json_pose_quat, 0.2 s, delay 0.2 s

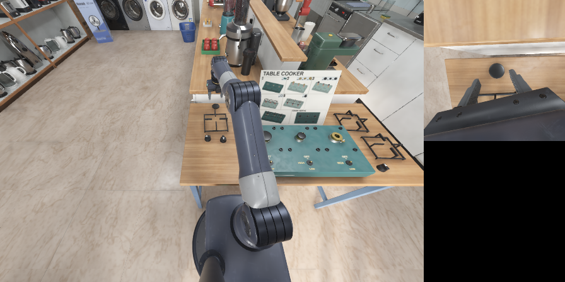R 750 129 93, 20 5 -98, 25 -97 0, 66. Base. Head 0 55. Camera 14 154 655, 57 0 -82, 0 -100 0
{"arm": {"position": [0.750, 0.129, 0.093], "rotation": [0.013, -0.986, -0.127, -0.105], "gripper": 0.066}, "base": [0.000, 0.000, 0.000], "head": [-0.002, 0.959]}

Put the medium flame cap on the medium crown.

{"arm": {"position": [0.750, 0.128, 0.088], "rotation": [0.013, -0.986, -0.126, -0.106]}, "head": [-0.001, 0.957]}
